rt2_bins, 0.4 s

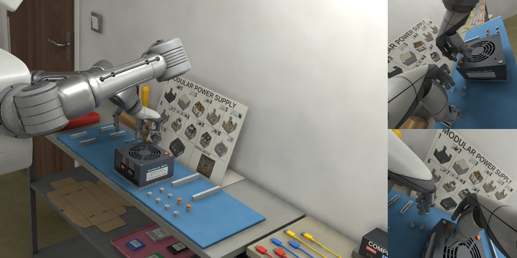R 639 48 117, 7 2 -100, 97 -22 6, 9, tips 17 33 122, 18 69 124, 7 47 79, -11 44 70. L 635 165 107, 0 0 -100, -63 78 0, 62, tips 12 -12 134, 25 -90 135, 6 -90 135, -11 -90 131. Base. Camera -435 -1270 922, 64 65 -41, 74 -67 9

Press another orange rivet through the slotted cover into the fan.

0 128 128 139 128 128 128 234 128 128 128 128 128 128 128 128 129 128 128 128 128 128 128 128 128 128 104 128 128 128 128 128 128 128 128 128 128 128 128 128 128 128
